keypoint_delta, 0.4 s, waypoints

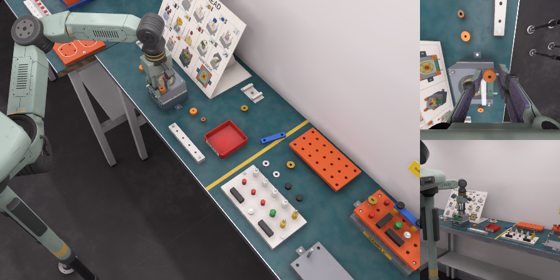R -188 1025 899, 0 100 0, -80 0 -60, 32. Base. Camera 1144, -2 83 56, 100 3 0

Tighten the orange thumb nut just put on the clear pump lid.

R500499500461500520540500479 B500500500
